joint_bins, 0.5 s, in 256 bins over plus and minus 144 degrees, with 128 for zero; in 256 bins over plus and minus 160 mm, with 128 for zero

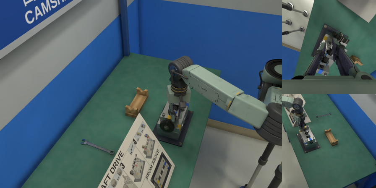R joints -91 112 79 122 66 87 -149, 578 166 151, 0 0 -100, 89 46 0, 19. Torso joints 619. Base. Camera 418 909 945, 29 -68 -67, -93 -37 -3

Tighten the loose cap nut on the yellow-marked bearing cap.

128 128 128 128 128 128 128 1 128 128 128 128
